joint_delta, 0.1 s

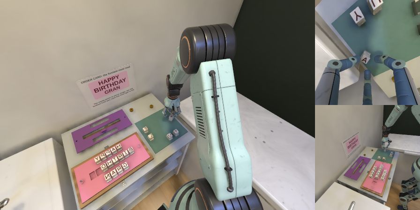R joints 25 33 106 5 35 -56, 427 -207 895, 0 0 -100, 89 46 0, 38, tips 0 -27 147, 23 13 146, -24 14 147. Torso joints 292. Base. Camera 37 165 1544, 56 -39 -73, -57 -82 0

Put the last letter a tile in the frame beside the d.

R508517494503485494499t500500500i500500500m500500500
